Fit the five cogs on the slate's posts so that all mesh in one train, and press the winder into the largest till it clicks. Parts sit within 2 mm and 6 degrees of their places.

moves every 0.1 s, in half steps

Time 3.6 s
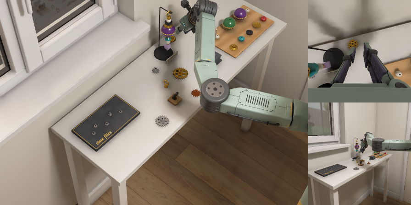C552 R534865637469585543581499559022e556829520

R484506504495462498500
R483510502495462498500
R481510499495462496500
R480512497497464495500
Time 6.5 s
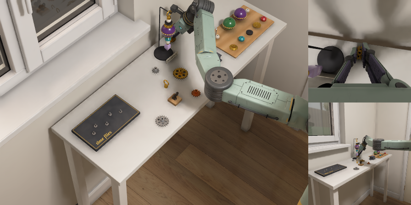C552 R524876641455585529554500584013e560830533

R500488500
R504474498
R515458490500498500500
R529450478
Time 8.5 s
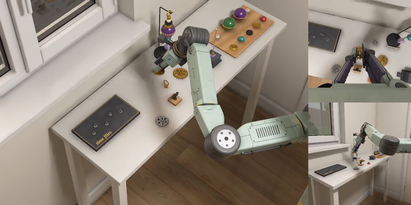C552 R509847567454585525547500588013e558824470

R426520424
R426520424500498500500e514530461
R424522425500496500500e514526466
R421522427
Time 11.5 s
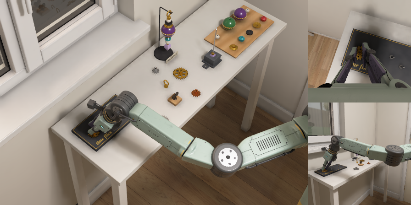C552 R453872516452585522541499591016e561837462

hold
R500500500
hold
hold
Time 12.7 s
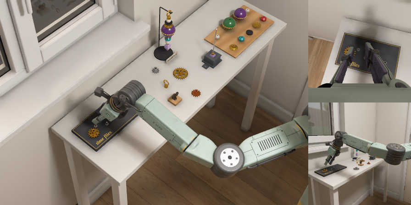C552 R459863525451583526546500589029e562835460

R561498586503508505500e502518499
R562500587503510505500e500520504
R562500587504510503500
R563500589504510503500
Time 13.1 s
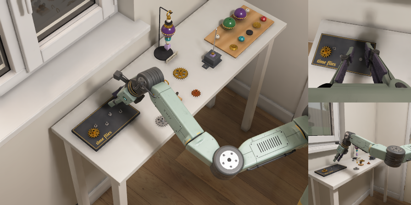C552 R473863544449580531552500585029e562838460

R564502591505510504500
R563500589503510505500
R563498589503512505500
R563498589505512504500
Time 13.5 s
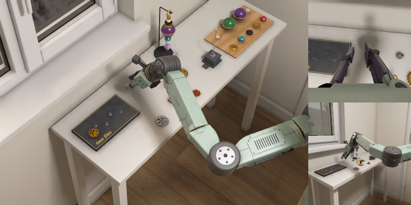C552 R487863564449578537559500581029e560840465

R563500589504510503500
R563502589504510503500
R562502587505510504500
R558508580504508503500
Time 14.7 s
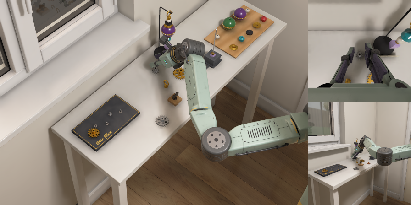C552 R509869595450574545566500575029e556843481

R498530501
R500534500
R500526500
R500514500
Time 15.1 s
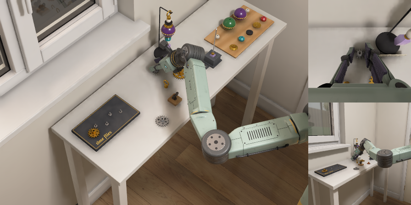C552 R509875595449574544566500575029e557847480

R500504500
hold
R500500500500500500471
hold
hold
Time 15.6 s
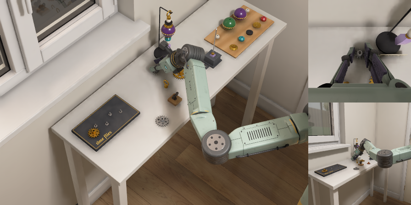C552 R508876595449574544566500575024e557847480

hold
hold
hold
hold
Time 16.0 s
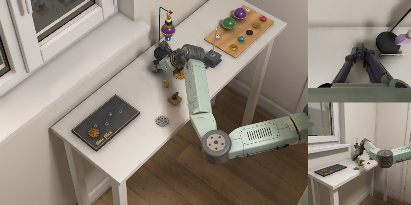C552 R508876595449574544566500575013e557847480

hold
hold
hold
R500484500
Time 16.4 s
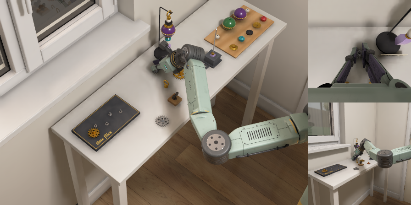C552 R508875595449574544566500575013e557847480

R499466498500498500500
R497450495500496500500
R491446487500496500500
R472454465500496500500
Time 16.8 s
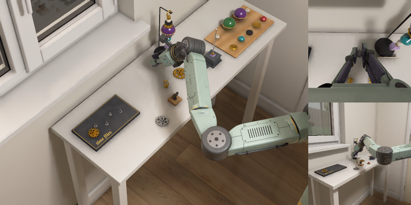C552 R507865593448574543564500576013e556842480

R452472439499494498500
R442486424500494500500
R438494422500496500500
R438498420500496500500
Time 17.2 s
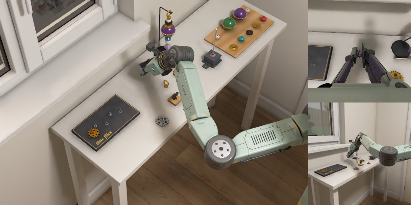C552 R494862576447574541561500579013e558840471

R437500418500494500500
R438500417500494500500
R440500421500494500500
R438500420500494500500
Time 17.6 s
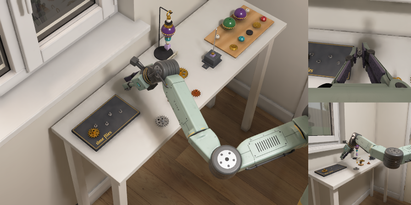C552 R480862558445574539558500581013e561841462

R437500420500494500500
R440500421501494502500
R439500419499494503500
R437500418498494501500
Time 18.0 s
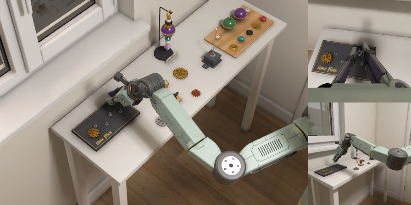C552 R467862540443574537555500584013e564841457

R438502422500496500500
R447506429500496500500
R452510435
R467516459
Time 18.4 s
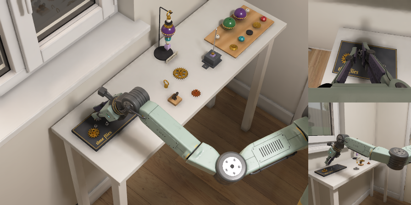C552 R455863525443574535553500585013e564840456

R483520480
R495514494
R499504498
hold
hold
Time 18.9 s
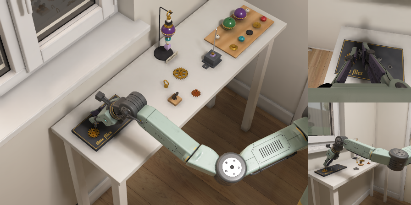C552 R454866524443574535553500585012e564842457

R500508500
R501516497
R501520497
R500516500
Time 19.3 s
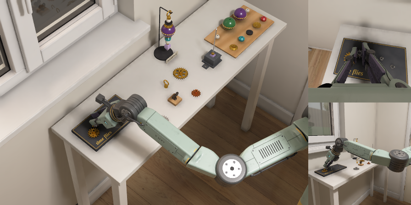C552 R454869523443574535553500585012e565843456

R501516502
R500516500
hold
R500502500500498500510
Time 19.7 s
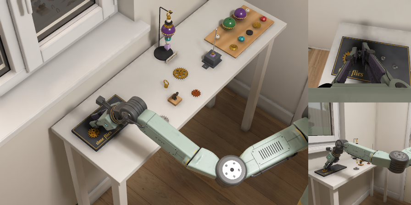C552 R454872524443574535552500585013e565845456

R500500500500498500508
hold
hold
hold
hold
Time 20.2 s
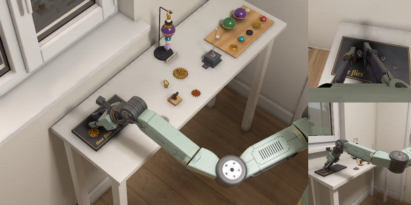C552 R454872523442574535552500586021e565845456

R500484500
R503470501500500500508
R511466508
R523472517
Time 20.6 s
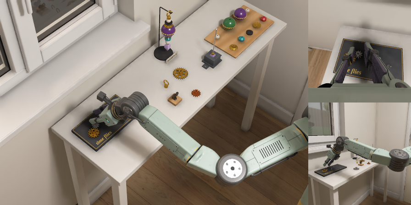C552 R456866525442574535552500586029e565842456

R543474534
R560478550499502498500
R571482562
R576486566
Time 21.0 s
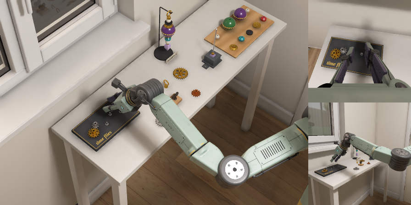C552 R467861534443574535552500585029e566841454

R577490570
R578492570
R578494572
R580496571
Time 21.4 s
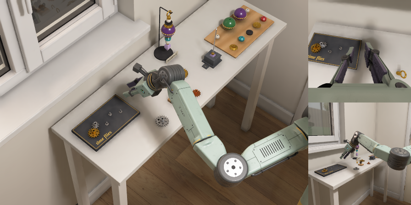C552 R487859552443574535552500585029e565840455

R577498570
R578498572
R577500570
R580504571499502498500
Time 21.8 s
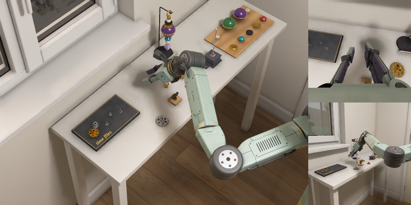C552 R504859567443574535552500585029e562839461

R577506568
R579510569
R581514568
R580516566
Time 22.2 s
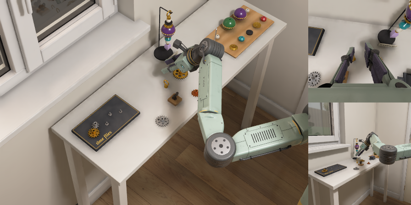C552 R522862582443575535553500585029e557838472

R571520558
R564528548
R541530530
R519526515
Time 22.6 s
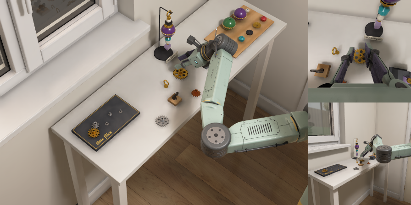C552 R533867591444575535553500585029e555840482

R506518503
R501506502500502500500
hold
hold
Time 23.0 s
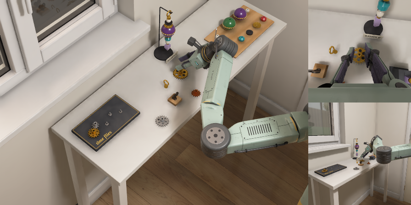C552 R534869592444575535554500584029e555841482

R499514498501500497500
R499530498
R500534500
R500526500
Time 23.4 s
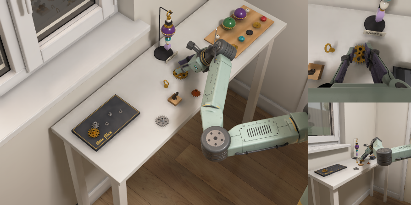C552 R534874592445575536554499584029e556844482

R500512500
hold
R500500500
R500500500500500500471
hold
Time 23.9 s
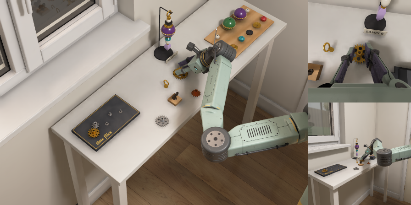C552 R534875591445575536554499584027e556845481

hold
hold
hold
hold
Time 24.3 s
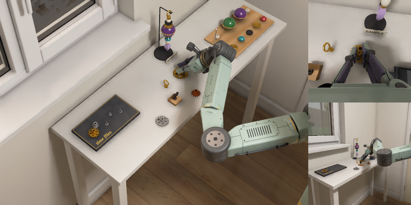C552 R534875592445575536554499584014e556845481

hold
hold
hold
hold
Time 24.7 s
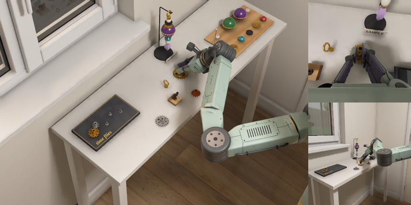C552 R534875592445575536554499584013e556845481

R499486498
R495470496
R486456487500498500500
R474446475500496500500
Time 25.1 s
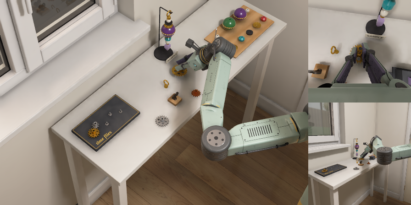C552 R532868589444575535553499585013e556842481

R456440460500494500500
R443440447500492500500
R433452438500492500500
R426464433500492500500
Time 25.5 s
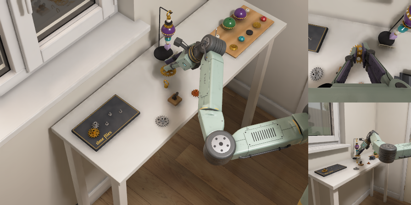C552 R518857577443576532548499588013e557836473

R423478430501492502500
R424490429499492503500
R423500427498492501500
R423504427500492500500
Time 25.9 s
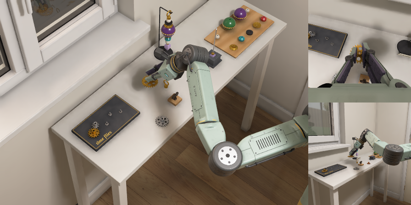C552 R501855561441576528543500590013e561836462

R424508429501494502500
R423512427501494502500
R423514427500492500500
R425516426500492500500
